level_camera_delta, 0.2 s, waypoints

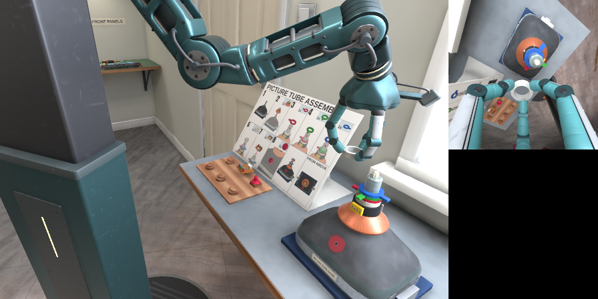R 264 249 489, -1 100 1, -86 0 -51, 32, tips 0 -26 151, 19 11 152, -23 13 152. Base. Camera 523, 0 45 89, 100 0 0

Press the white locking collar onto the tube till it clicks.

R526514454499502499485t500529484i466482475m536477472
